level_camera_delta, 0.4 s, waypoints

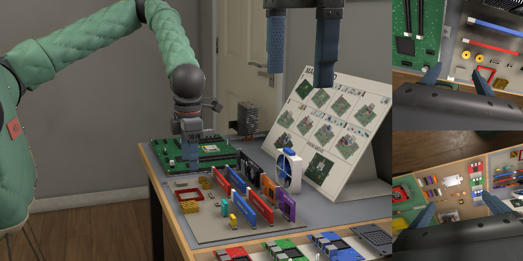R 122 73 513, 0 100 0, -26 0 97, 110. L -24 375 1021, 0 100 1, 26 1 -96, 72. Base. Camera 435, -1 28 96, 100 2 0

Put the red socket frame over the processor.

R500500500500500500500 L500510405499501500500 B500500500
